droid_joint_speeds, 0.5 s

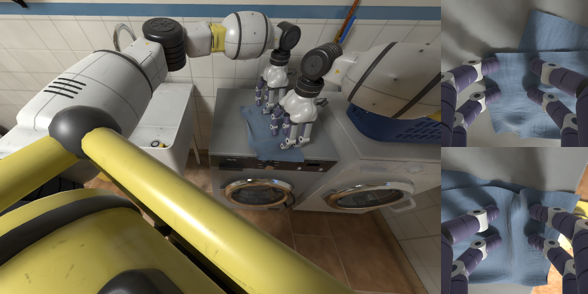R joints 98 8 -95 81 -82 88 30, 700 51 876, 0 -1 -100, -73 -68 0, 50, tips 30 -38 235, 29 38 235, -29 38 235, -29 -37 235. L joints 100 20 -101 62 -78 87 -94, 887 217 875, 0 0 -100, -70 -71 0, 50, tips 29 38 235, 29 -38 235, -29 -38 235, -29 37 235. Torso joints 537. Camera 134 42 1396, 52 34 -78, 55 -84 0

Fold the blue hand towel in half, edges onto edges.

[0.00, -0.01, 0.00, -0.02, 0.00, 0.00, -0.01, 0.80, 0.000, 0.010, 0.000, 0.000, -0.010, 0.000, 0.000, -0.008, -0.001, 0.000, 0.008, -0.002, 0.00, 0.00, 0.00, 0.01, 0.00, 0.00, 0.01, 0.80, 0.001, -0.009, -0.001, 0.000, 0.009, 0.000, 0.000, 0.010, 0.000, 0.000, -0.008, -0.001, 0.000]
